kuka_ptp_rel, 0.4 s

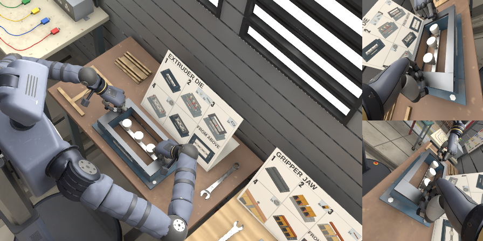R joints 44 59 -64 103 99 -60 -64, 427 -199 920, 0 -1 -100, -4 100 -1, 5, tips 18 32 106, 19 61 108, 7 43 68, -10 40 61, -21 40 55. L joints 29 41 -53 118 45 -64 4, 427 99 920, 0 1 -100, -58 82 1, 5, tips 17 -32 106, 18 -60 107, 7 -44 68, -9 -40 61, -21 -39 55. Torso joints 800. Base. Camera -144 -776 2677, 37 33 -87, 74 -67 6

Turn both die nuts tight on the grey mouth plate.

R: PTP_REL {A1 -11.31, A2 5.57, A3 6.00, A4 13.48, A5 -33.10, A6 14.87, A7 54.81}
R: GRIP(0.0)
R: SET_index({index_x -0.4, index_y -1.0, index_z 0.0})
R: SET_middle({middle_x 0.0, middle_y 0.1, middle_z -3.2})
R: SET_ring({ring_x 0.1, ring_y 0.5, ring_z -2.4})
R: SET_little({little_x -0.5, little_y -0.1, little_z -2.2})
L: PTP_REL {A1 11.30, A2 -1.94, A3 -5.92, A4 -13.06, A5 31.45, A6 -4.85, A7 -46.06}
L: GRIP(0.0)
L: SET_middle({middle_x 0.0, middle_y 0.0, middle_z -2.4})
L: SET_ring({ring_x -0.4, ring_y -0.3, ring_z -2.3})
L: SET_little({little_x -0.3, little_y -1.2, little_z -2.1})
SET_torso({t1 -1.0})
SET_base({forward 0.1, left 0.0, turn_left 0.04})
